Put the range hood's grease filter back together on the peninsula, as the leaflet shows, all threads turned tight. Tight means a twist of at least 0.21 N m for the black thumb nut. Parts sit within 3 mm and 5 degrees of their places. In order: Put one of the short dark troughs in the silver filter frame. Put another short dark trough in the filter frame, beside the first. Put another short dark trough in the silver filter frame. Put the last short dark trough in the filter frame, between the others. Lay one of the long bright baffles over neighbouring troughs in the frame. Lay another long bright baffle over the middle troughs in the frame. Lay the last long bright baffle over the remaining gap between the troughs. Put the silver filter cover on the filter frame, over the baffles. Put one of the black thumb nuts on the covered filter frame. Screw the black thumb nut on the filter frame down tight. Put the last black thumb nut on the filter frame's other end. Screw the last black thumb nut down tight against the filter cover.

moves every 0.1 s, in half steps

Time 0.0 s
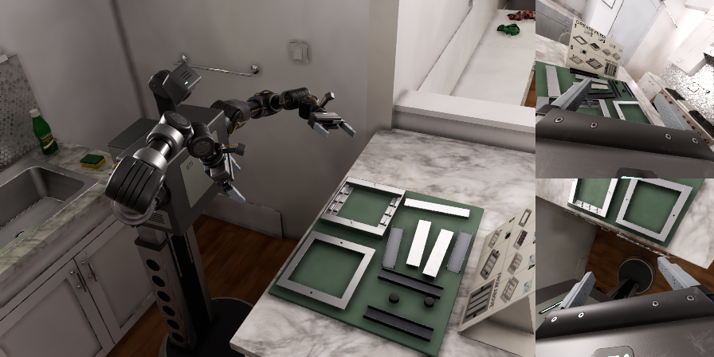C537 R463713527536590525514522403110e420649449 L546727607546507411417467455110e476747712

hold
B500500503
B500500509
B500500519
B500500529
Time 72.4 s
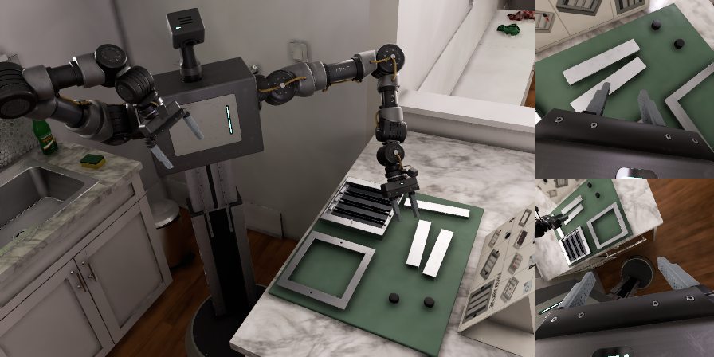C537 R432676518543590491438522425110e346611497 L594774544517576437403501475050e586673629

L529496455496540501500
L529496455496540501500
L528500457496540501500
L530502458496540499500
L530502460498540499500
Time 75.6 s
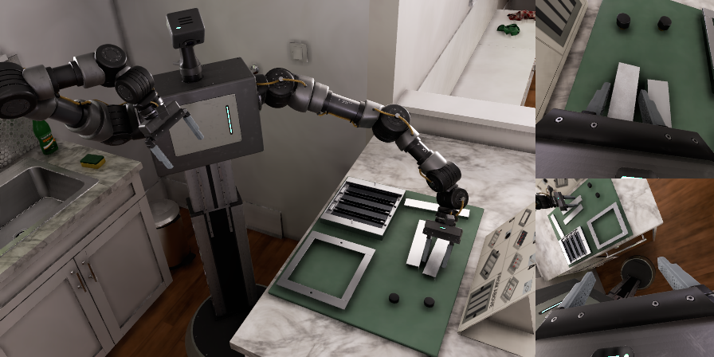C537 R432676518543590491438522425110e346612497 L607795514465571439414500550050e583707587

hold
L500500500500500500460
L500500500500500500460
L498500499500500500460
L498498499500500500460
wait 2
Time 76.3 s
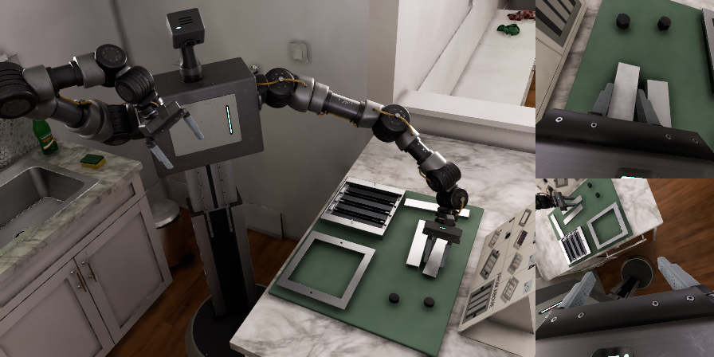C537 R432676518543590491438522425110e346612497 L607795513465571439414500550039e583707587

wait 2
L500482500
L499464502
L492446505500492500500
L479442510500484500500
L467450514500474500500
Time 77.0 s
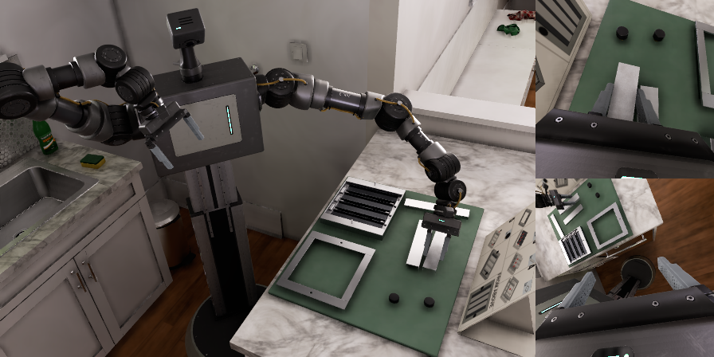C537 R433676517543590491438522425110e346612497 L605787514468571437411500545039e586700597

L460460517500466500500
L455470518499462502500
L453476517499462502500
L454484515500462500500
L456488516500462500500
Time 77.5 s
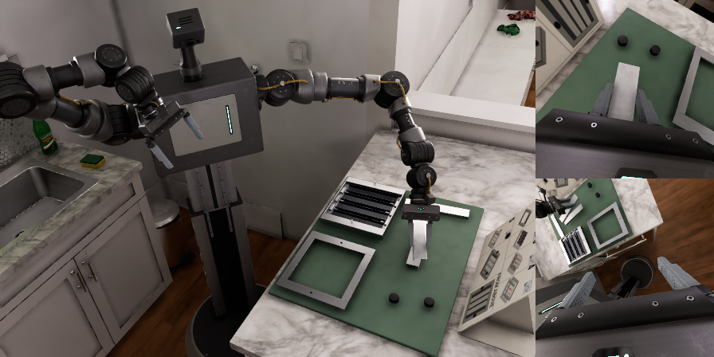C537 R432676518543590491438522425110e346612497 L595779518490571430401500515039e588691615

L455490518500462500500
L456494520500462500500
L456496520498462499500
L458498521500462500500
L458500521500462500500
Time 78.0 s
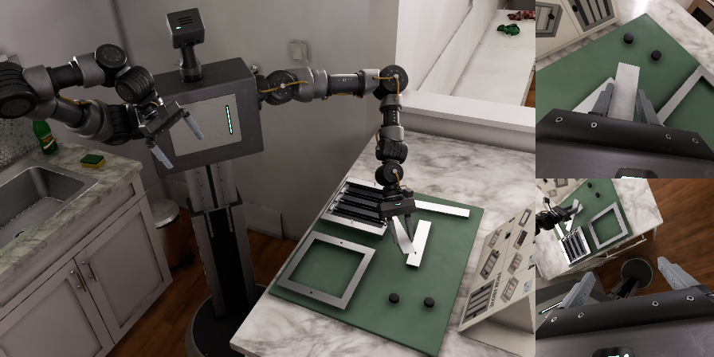C537 R432676518543590491438522425110e346612497 L584778523513571431402500481039e587688619

L456502520500462500500
L456504520500462500500
L458504521500464500500
L460508522500466500500
L465512519500470500500
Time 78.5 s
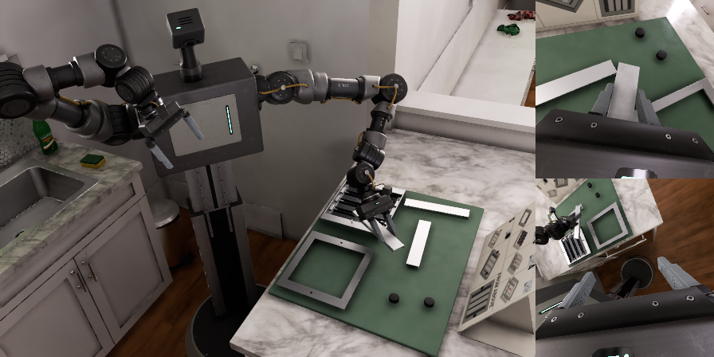C537 R432676518543590491438522425110e346612497 L573779529535571438413500451039e586695617

L474516514500476500500
L484516509500484500500
L492512505
hold
hold
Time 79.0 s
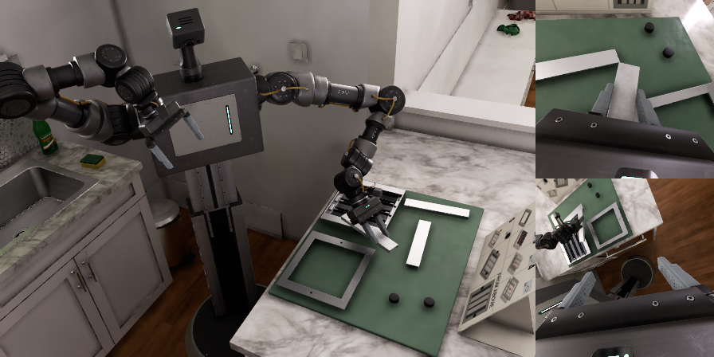C537 R432676518543590491438522425110e346612497 L569782531542571443420500441039e585703615

hold
B500500504
B500500515
B500500532
R504500501 L501500503 B500500548
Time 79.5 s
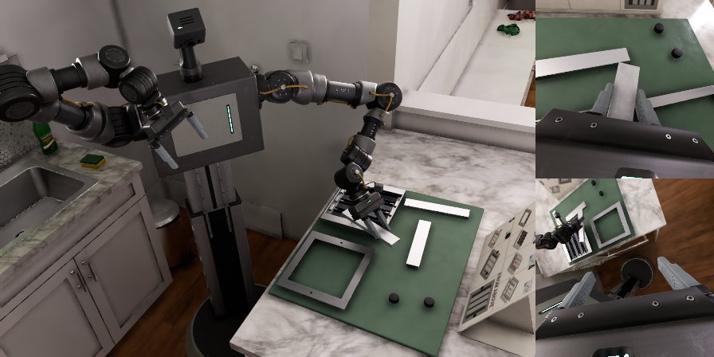C537 R437676518543590493442522421110e350612493 L572781539545571446423500436039e584703622

L502502505500498500500 B500500560
L502502505 B500500567
B500500572
L499498502 B500500571
B500500566
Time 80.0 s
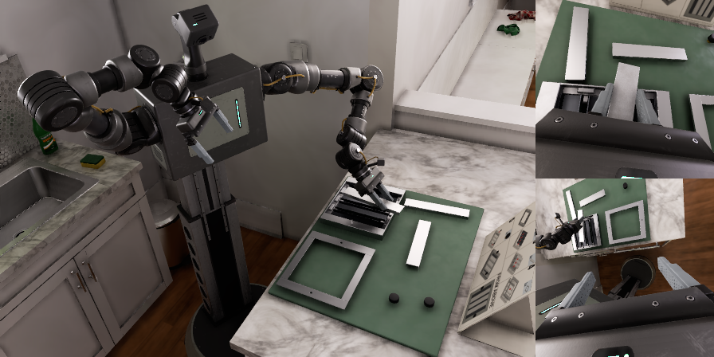C537 R457676523543590504463522410110e378612478 L583782577558571459442500419039e574703658

B500500556
B500500543
L499500497 B500500527
hold
R495500496 L498498493
